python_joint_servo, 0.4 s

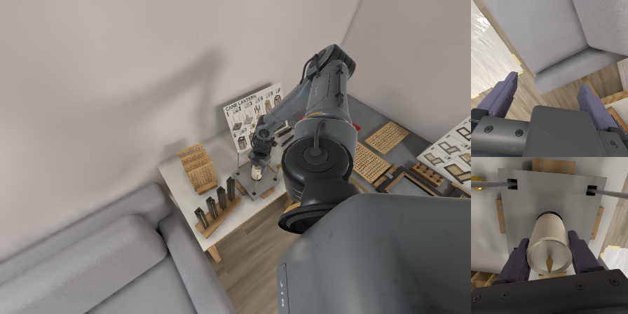R joints 73 110 -134 106 -30 -9 25, 87 -583 121, 0 0 -100, -81 59 0, 55. L joints 44 -11 -6 64 -12 -109 23, 634 97 311, 0 0 -100, 0 -100 0, 94. Torso joints 666. Base. Head -86 55. Camera 165 -72 929, 4 -58 -82, -100 -7 0
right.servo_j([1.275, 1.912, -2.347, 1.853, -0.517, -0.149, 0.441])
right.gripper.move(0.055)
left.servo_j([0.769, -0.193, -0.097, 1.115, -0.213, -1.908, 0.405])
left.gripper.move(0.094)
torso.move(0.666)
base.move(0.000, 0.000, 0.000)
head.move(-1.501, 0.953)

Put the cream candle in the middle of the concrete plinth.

right.servo_j([1.231, 1.863, -2.360, 1.833, -0.455, -0.141, 0.467])
right.gripper.move(0.049)
head.move(-1.499, 0.953)
